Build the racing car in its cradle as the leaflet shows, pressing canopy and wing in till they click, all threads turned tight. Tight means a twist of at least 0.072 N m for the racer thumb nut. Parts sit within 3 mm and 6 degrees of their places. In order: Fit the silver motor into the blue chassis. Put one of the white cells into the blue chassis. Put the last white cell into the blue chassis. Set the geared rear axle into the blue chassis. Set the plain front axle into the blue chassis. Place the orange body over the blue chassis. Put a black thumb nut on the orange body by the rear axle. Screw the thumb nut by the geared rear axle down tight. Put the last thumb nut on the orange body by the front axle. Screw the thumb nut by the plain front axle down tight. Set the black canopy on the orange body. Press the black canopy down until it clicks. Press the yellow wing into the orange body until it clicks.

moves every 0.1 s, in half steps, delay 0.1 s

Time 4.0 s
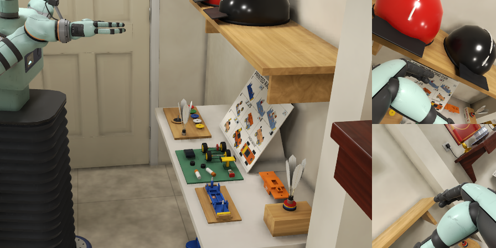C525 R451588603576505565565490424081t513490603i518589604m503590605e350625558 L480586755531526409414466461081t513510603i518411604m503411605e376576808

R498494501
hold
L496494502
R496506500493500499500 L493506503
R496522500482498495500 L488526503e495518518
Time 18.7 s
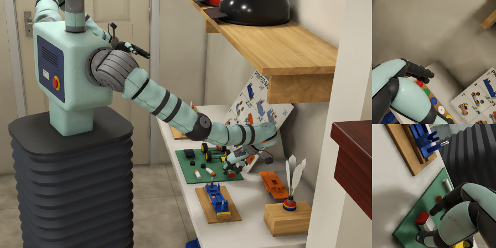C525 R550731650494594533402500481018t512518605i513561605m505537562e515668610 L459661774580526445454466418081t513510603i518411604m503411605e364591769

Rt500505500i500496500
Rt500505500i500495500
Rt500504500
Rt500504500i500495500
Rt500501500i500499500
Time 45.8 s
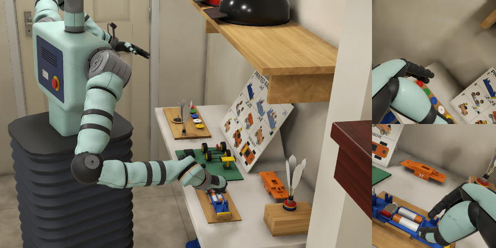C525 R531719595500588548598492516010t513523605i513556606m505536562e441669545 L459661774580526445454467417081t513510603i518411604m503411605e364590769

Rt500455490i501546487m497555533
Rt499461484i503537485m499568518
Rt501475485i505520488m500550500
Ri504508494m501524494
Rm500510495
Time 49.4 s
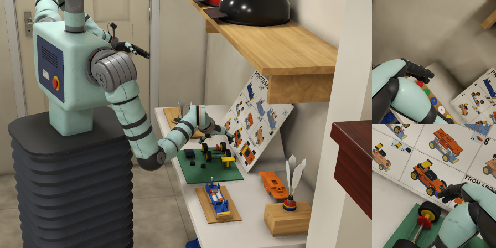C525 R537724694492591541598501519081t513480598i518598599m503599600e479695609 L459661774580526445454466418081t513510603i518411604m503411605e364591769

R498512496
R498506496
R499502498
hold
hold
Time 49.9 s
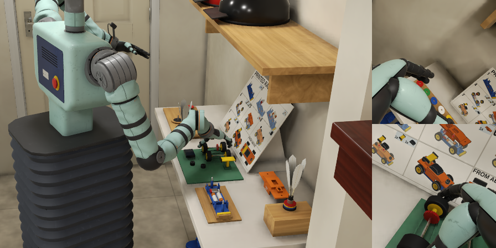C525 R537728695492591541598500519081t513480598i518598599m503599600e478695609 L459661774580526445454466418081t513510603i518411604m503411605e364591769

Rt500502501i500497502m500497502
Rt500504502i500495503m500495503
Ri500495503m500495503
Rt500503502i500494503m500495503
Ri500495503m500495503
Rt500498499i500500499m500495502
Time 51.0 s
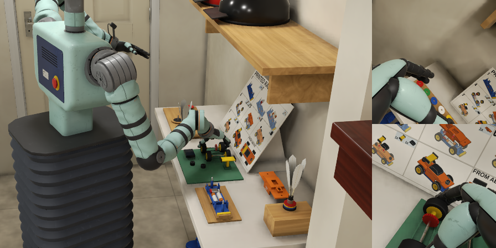C525 R537728695492591541598500519081t513480598i518593603m504585605e478695609 L459661774580526445454466418081t513510603i518411604m503411605e364591769

Rt500507503i500492503m500498501
Rt500512504i499490503m500497500
Rt500514504i499489503m500495500
R499496498t499511503m500494500
R501478497
R500456496
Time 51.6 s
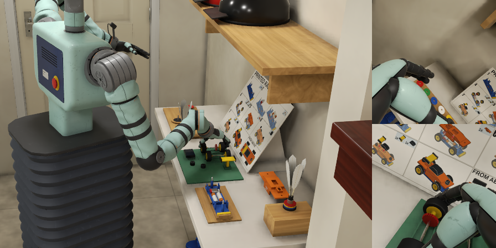C525 R537727695492591541598500519081t513485600i518592603m503585605e478695609 L459661774580526445454466418081t513510603i518411604m503411605e364590769

R499440478
R497436455
R494452426
R493476401e485500421
R494492390
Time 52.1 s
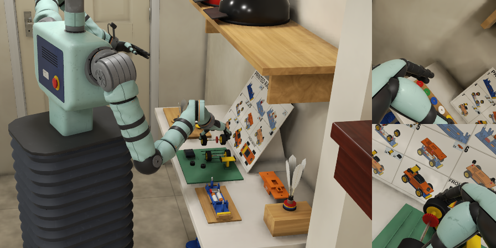C525 R536714683492591542598500519081t513485600i518592603m503585605e476696603 L459661774580526445454466418081t513510603i518411604m503411605e364591769

R494498390t498508502i499488504m501493501
R494498390
R494498388
R492498389
R492500389
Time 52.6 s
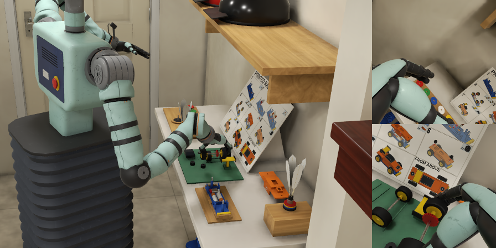C525 R534714653492591542598500519081t513485601i518591604m504585606e469692577 L459661774580526445454466418081t513510603i518411604m503411605e364591769

R492500389
R494502392
R494510403
R495520418
R496526449
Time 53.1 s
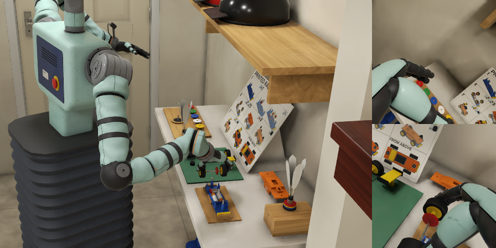C525 R532716625492591542598500519081t513485601i518591604m504585606e458679554 L459661774580526445454467418081t513510603i518411604m503411605e364591769

R498528477500500500500
R500520491
R499510498t498506501
hold
hold
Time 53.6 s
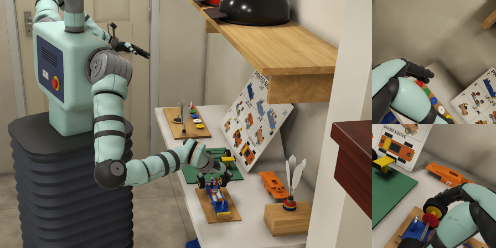C525 R532721620492591542598500519081t512485600i518591604m504585606e455677551 L459661774580526445454467418081t513510603i518411604m503411605e364591769

hold
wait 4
R503500501504500498500t500507502
R505504502510502498500
R504504500510504498500
R504504498508502498500
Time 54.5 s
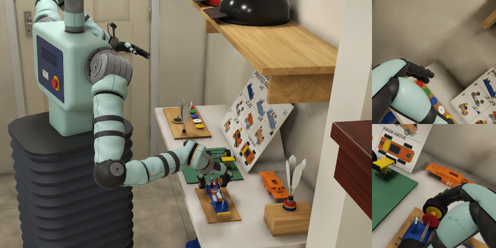C525 R532722620493589545598499518081t512484600i518590604m504585606e454677552 L459661774580526445454467417081t513510603i518411604m503411605e364591769

R502506499
R500508500
R498508501
R500508500
R500508500
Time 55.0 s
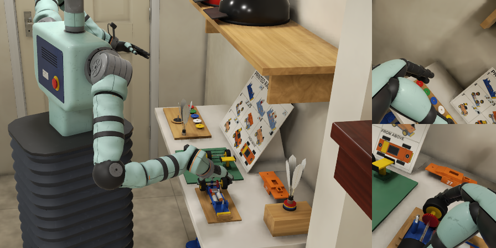C525 R533724621494587548598498517081t513484600i518590604m504585606e453678552 L459661774580526445454467417081t513510603i518411604m503411605e364591769

R499508498
hold
R500500500
hold
hold
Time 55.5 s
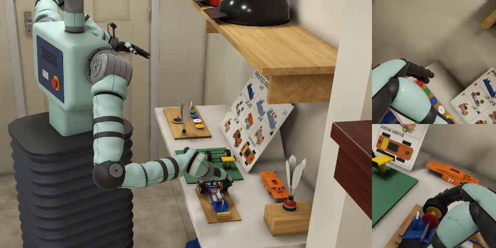C525 R533727621494588548598497517081t513484600i518590604m504585606e453679553 L459661774580526445454467417081t513510603i518411604m503411605e364591769

R498500501t499505502i499492503m500495501
Rt500502501i500497501m500498500
Rt500499500i500501500m500501500
Rt500499499i500501499
R499496498t498499499i500502499m500502500
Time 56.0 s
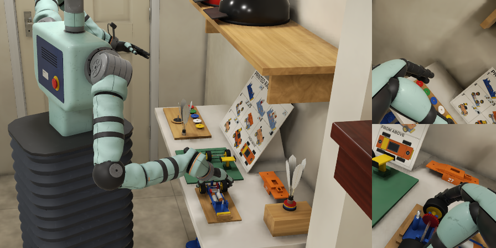C525 R533727621494588548598497517081t513482599i519592603m504586606e453679553 L459661774580526445454467417081t513510603i518411604m503411605e364591769

R499492498t501498499i500502498m500503500
R500476500t501498498i500505497m500503499
R500460504t500498498i500505496
R503450521497500499500t499499499i500505496m500504498
R506450546493500499500t500501501i500504497m500507496
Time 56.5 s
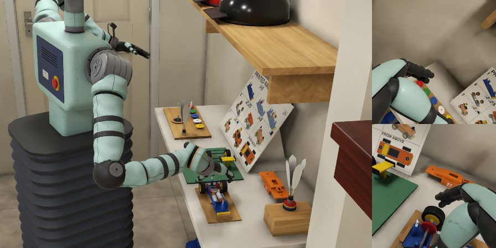C525 R533721622494588548598498517081t513479597i518594602m504589605e454678552 L459661774580526445454467417081t513510603i518411604m503411605e364591769

R511464575489500501500t500503502i500503498m500507497
R514482595487500500500t502503502i500502498
R516492603486500498500i500502498
R514494604484500499500t500501501i500502498
R513494602484498499500i500503498
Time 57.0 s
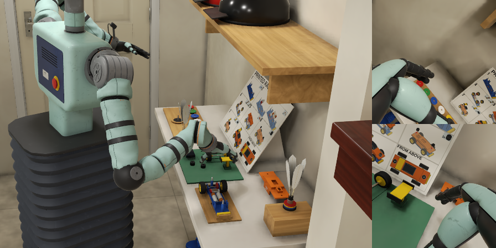C525 R537715644495593537598499517081t514482599i518593603m504597602e466687567 L459661774580526446455467417081t513510603i518411604m503411605e364590769

R512494600486498498500
R512496592486500498500
R512498581488500497500
R507500561490500498500
R503500539495500498500
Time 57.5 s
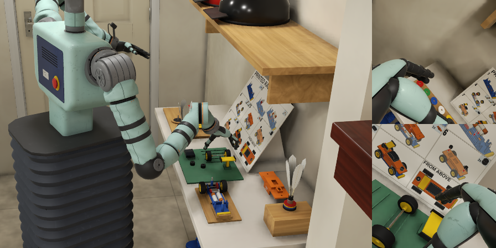C525 R541715669496597524598500518081t513482600i518593603m504597602e479694593 L459661774580526445455466417081t513510603i518411604m503411605e364590769

R501500517
hold
R499498498500500500500
hold
hold
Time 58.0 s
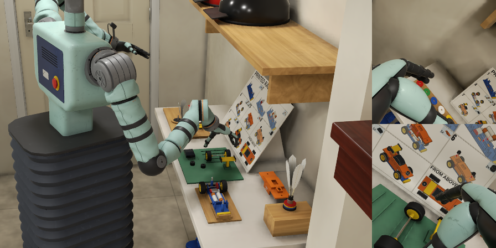C525 R541716673496597522598500518081t513482600i518593603m504597602e480694599 L459661774580526445454467418081t513510603i518411604m503411605e364591769

hold
hold
R499498494
hold
hold
hold
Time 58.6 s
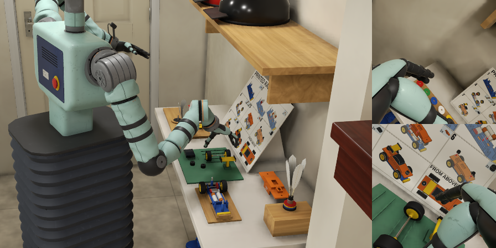C525 R541716673496597522598500518081t513482600i518593603m504597602e480694598 L459661774580526445454466418081t513510603i518411604m503411605e364591769

R497510512t499497498i500508495m500503498
R494524525500498500500i500508495
R495536527t500498498
R495542522
R496534511t501500500i500504497
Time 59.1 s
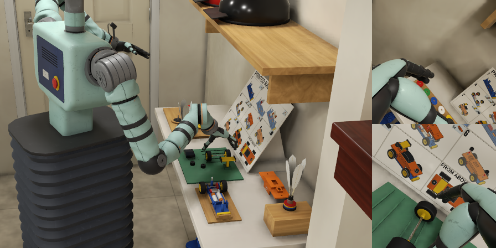C525 R540723678496597522598500519081t512480598i518598600m504599600e480694601 L459661774580526445454466418081t513510603i518411604m503411605e364591769

R498522501
R498512496
R498506496
R499502498i500503497
Ri500503497
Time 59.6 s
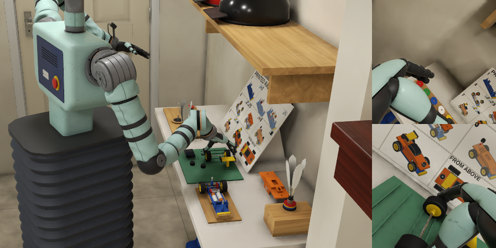C525 R540728679496597522598500519081t513480598i518598600m504600600e479695601 L459661774580526445454467418081t513510603i518411604m503411605e364591769

Ri500503497
hold
Rt500502501i500494503m500497502
Rt500505502i500486505m500494503
Rm500494503
Rt500499500i500496502m500495503
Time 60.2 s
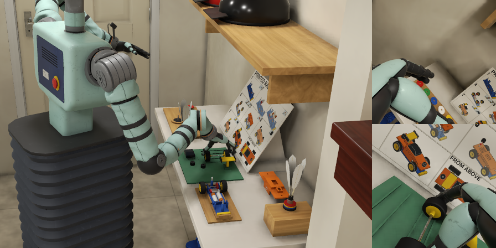C525 R540728679496597522598500519081t513481598i518591603m504596602e479695601 L459661774580526445454466418081t513510603i518411604m503411605e364591769

Ri500499500m500495502
Rm500495502
Rm500495501
R499498498501500502500m500496501
Rm500494500
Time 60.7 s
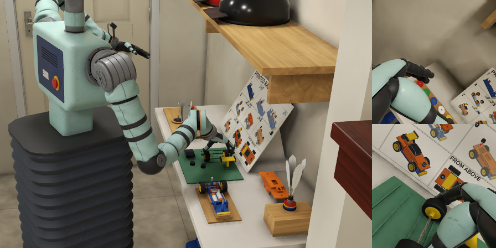C525 R540728679496597522598500519081t513479598i518590604m504588605e479695601 L459661774580526445454466418081t513510603i518411604m503411605e364591769

Rm500495500
Rm500495500
Rm500499500
Rt499508503i500495502m500498501
Rt499513504i500492502m500496500
R499496498t500516505i499490503m500494500
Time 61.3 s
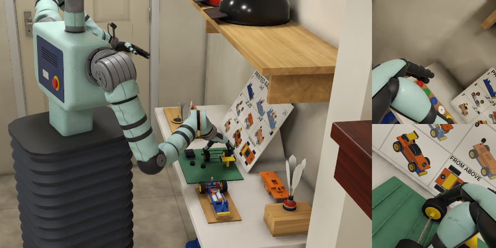C525 R540728679496597522598500519081t513481599i518590604m504584605e479695601 L459661774580526445454466418081t513510603i518411604m503411605e364591769

R501476497t500512504i499489503m500492500
R500452496m500490501
R500430487i500487504e507496501
R499420470e507496492
R499438436t498509502i500488503
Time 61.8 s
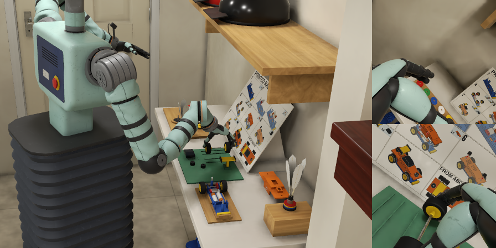C525 R540716677496597523598500519081t514484601i518591604m503585605e480694602 L459661774580526445454466418081t513510603i518411604m503411605e364590769

R497466404
R496484389
R496494385
R497498386
R497498386
